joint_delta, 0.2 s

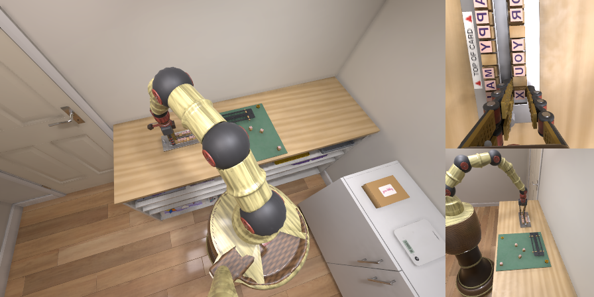R joints -2 47 28 72 2 35 112, 679 26 43, -3 1 -100, -93 37 4, 21. Torso joints 402. Base. Camera 32 152 1015, 38 -30 -88, -62 -79 0

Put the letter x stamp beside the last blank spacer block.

R497501501500493497509515 B500500500
